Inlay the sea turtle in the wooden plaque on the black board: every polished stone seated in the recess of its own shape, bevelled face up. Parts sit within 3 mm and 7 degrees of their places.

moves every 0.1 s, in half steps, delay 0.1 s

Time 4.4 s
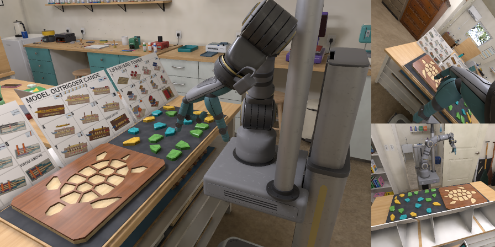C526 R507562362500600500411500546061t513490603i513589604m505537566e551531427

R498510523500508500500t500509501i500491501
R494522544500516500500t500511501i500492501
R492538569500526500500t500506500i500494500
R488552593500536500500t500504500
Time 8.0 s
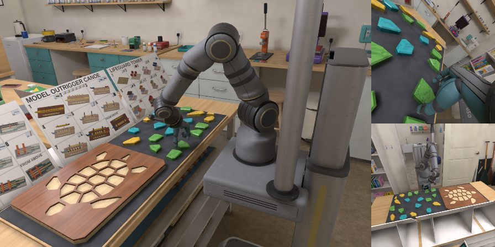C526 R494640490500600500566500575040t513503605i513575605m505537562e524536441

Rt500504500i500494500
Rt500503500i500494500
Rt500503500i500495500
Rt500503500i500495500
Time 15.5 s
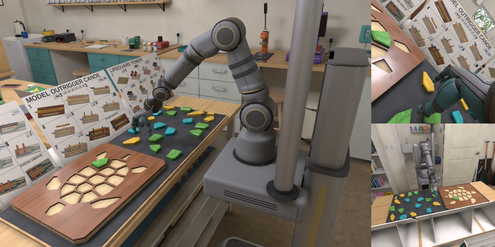C526 R456629496500600499411500546041t513502605i512575605m505536562e537531464

R567498574500480500500
R567500574502478499500
R573508582500476500500e571516573
R581520589501474502500e577528584
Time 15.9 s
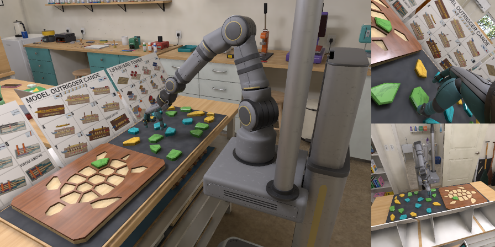C526 R465629506501600499407501538041t513502605i512575605m505536562e544532472

R576532582500476503500
R562540568501480502500
R540542545
R522538523500492500500
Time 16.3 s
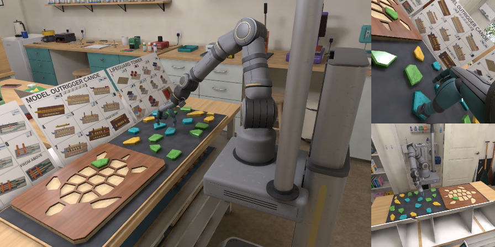C526 R478634520500600500403500524041t513502605i512575605m505536562e557538487

R509526511
hold
hold
hold
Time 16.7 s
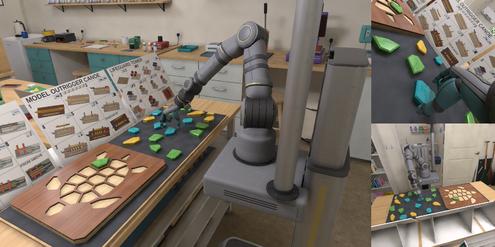C526 R480638522500600500402500521041t513502605i512575605m505536562e558540490

hold
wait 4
R499518498t500503500i500496500
R499532498500502500500t500504500i500495500
R499532498i500495500
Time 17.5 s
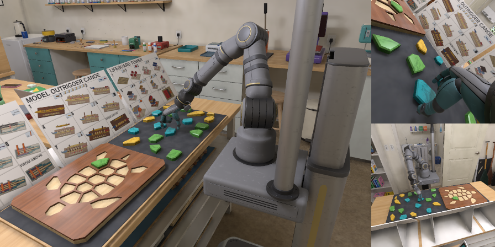C526 R480639522500600500402500522039t513504605i512573605m505536562e558540490

R497518500t500504500i500495500
Ri500495500
Rt500503500i500495500
Rt500503500i500495500
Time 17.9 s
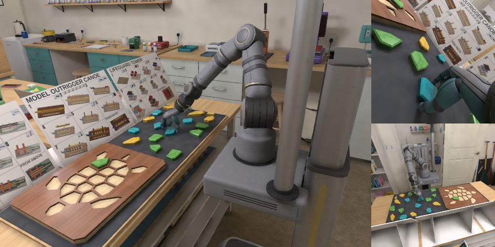C526 R480642522500600500403500522031t513508605i512567605m505536562e557542493

Rt500504500i500495500
Rt500504500i500499500
Rt500504500i500501500
Ri501495500
Rt500507499i501489498m500500498
Rt501512498i502484497m500500497
